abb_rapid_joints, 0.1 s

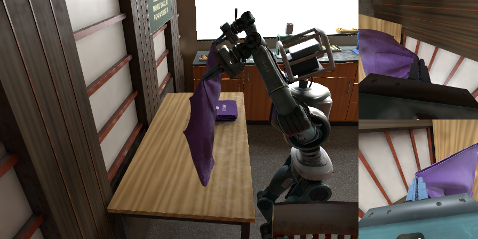R joints 137 50 -73 96 -94 102 -46, 444 -262 1455, 82 -1 -58, -58 -1 -82, 4. L joints 147 52 -87 95 92 -94 133, 447 272 1455, 82 0 -58, 58 0 82, 4. Torso joints 425. Base. Camera 359 1288 1811, 18 -87 -46, -98 -16 -7
T_ROB_R: MoveAbsJ [136.8,50.0,-73.0,95.9,-94.2,101.5,-45.8], vmax, fine, tool0;
T_ROB_R: g_MoveTo 3.8;
T_ROB_L: MoveAbsJ [147.0,52.3,-87.4,95.3,91.9,-94.0,133.1], vmax, fine, tool0;
T_ROB_L: g_MoveTo 3.8;
Set_torso [425.4];
Set_base [0.0,0.0,0.0];

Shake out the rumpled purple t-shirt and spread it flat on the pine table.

T_ROB_R: MoveAbsJ [136.8,50.1,-73.0,95.8,-94.3,101.5,-46.1], vmax, fine, tool0;
T_ROB_R: g_MoveTo 3.7;
T_ROB_L: MoveAbsJ [147.0,52.5,-87.4,95.2,91.9,-94.1,133.7], vmax, fine, tool0;
T_ROB_L: g_MoveTo 0.0;
Set_base [0.0,0.1,0.0];
